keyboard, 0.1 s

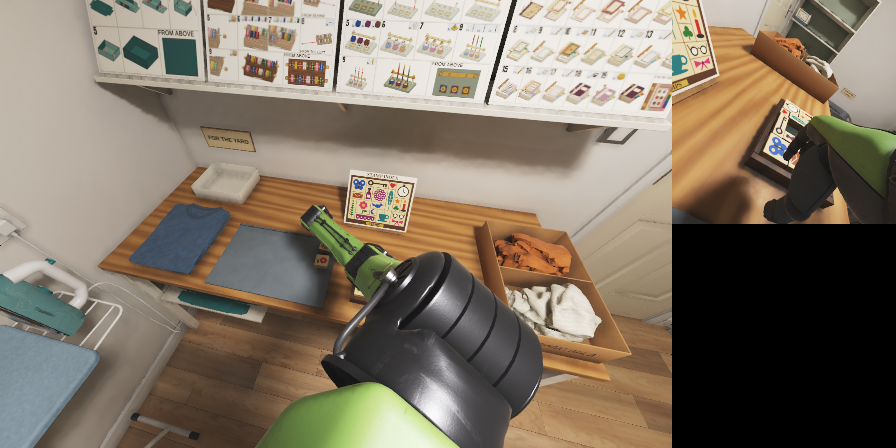R 41 747 501, 4 100 1, 96 -4 -27, 38, tips 15 11 125, 15 83 126, 6 44 74, -10 40 66. Base. Head -52 49. Camera 828, 0 75 66, 100 0 0

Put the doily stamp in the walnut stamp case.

B 25 0 -0.3
